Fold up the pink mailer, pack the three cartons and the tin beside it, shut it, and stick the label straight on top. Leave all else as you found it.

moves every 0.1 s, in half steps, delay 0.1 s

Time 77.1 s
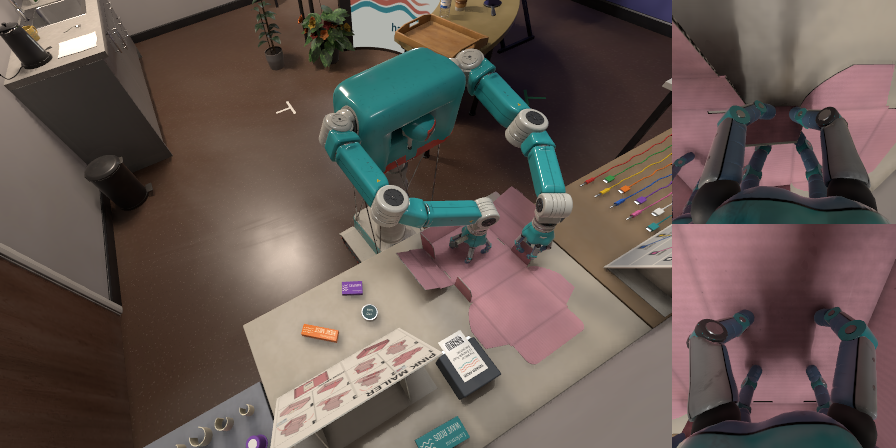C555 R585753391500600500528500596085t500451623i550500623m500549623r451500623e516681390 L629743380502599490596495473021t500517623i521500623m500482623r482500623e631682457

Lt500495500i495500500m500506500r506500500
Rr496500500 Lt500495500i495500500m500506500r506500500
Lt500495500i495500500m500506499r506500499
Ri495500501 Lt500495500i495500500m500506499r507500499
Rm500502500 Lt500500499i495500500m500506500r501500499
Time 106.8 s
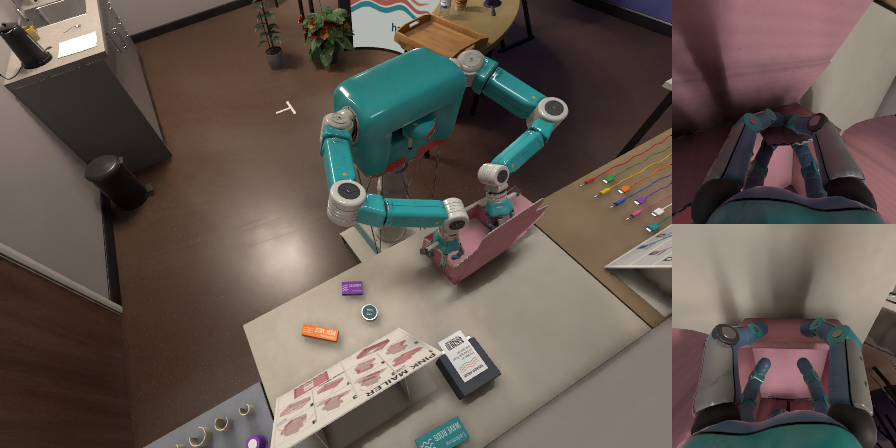C555 R557731375501600498524502597050t500468623i532500623m500532623r468500623e486661380 L616745403525586455592464483001t500507622i509500622m500493622r491500622e655686475

R486506495 Li485503491m501513492r514503492
Li485503491m501513492r514503492
Li485503491m501513492r514503492
Li485503491m501513492r514503492
R500500502 Li485503491m501513492r514503492
R500508502 Li485503491m501513492r514503492
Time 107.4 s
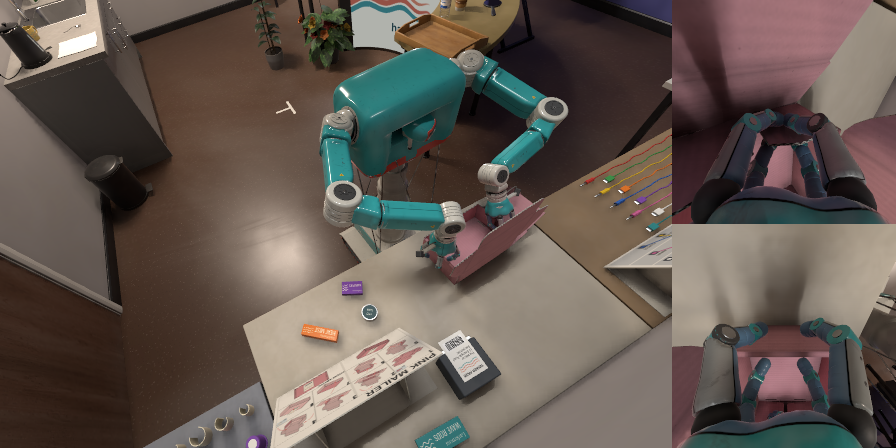C555 R554732374500600500525500597050t500468623i532500623m500532623r468500623e484661380 L616745403525586455592464483001t500507622i509500622m500493622r491500622e655686475

R500516500 Li485503491m501513492r514503492
R500518500 Li485503491m501513492r514503492
R498522500 Li485503491m501513492r514503492
R498526500 Li485503491m501513492r514503492
R496528500 Li485503491m501513492r514503492
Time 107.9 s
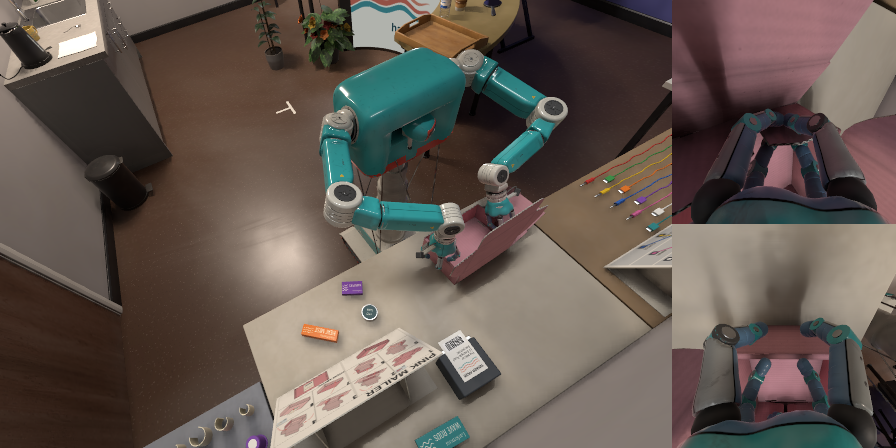C555 R554734375501600500524500597050t500468623i532500623m500531622r469500622e484663380 L616745403525585455592464483001t500507622i509500622m500493622r491500622e655686475

Rm500501502 Li485503491m501513492r514503492
Rr498500502 Li485503491m501513492r514503492
Rm500501503 Li485503491m501513492r514503492
Li485503491m501513492r514503492
R496522500t500497500i503500500m500504504r494500503 Lt500492495i489502494m501510495r510502495
R496502502m500505504 L502500500t500497498i496501498m500503498r504501498
R504478506m500506504r493500503 L502498500t500501500i501500500m500499500r499500500
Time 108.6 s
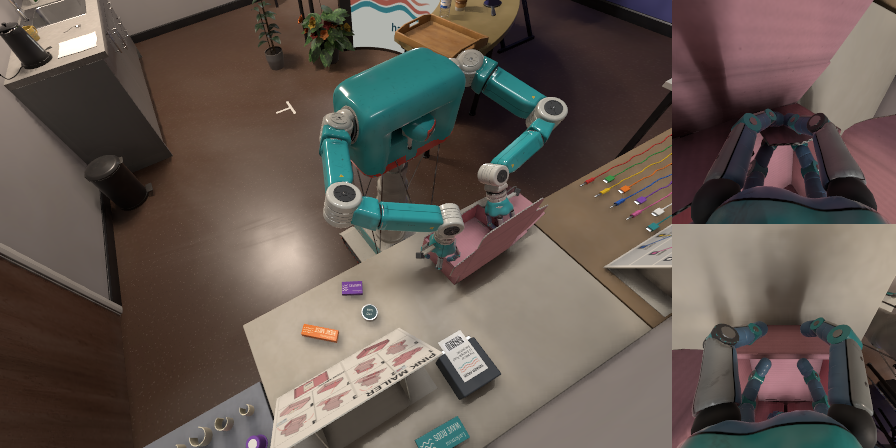C555 R554734375502600500524499597051t500467623i533500623m500531622r469500623e484663380 L616745403525585455592464483002t500508622i509500622m500492622r491500623e655686475

R534468527i501500500m500507502r493500501e536480503 L502496500t500502500i502500500m500498500r498500500
R565468545m500502499r499500499e562482508 Lt500503500i503500500m500497500r497500500
R575488551m500499498r502500499e573498511 L502496502t500504500i504500500m500496500r496500500
R569514549m500498498r503500499e573512513 L498492502t500514500i513500500m500486500r486500500
R552544536 L493484508t500520500i522500499m500479500r476500499
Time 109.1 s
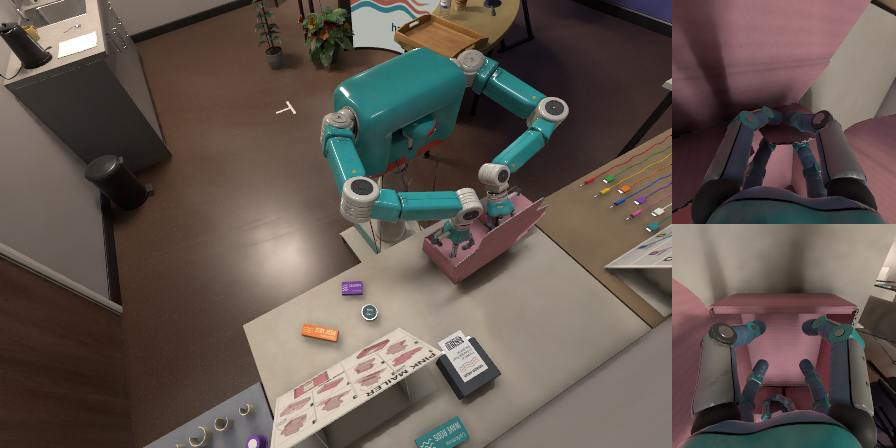C555 R568730384500600500524500597057t500465623i535500623m500536624r464500624e495660381 L616745403526586455592464483010t500512622i513500623m500488623r487500623e655686475

R532570524 L489472517504500502500t500525500i526500500m500473500r473500500
R517584513 L486450523527498516500t500527501i528500501m500471501r472500501
R508584505 L488432529548496528500
R502564502 L511424543546498527500i512500500m500487500
R500542502 L542428553534500523500
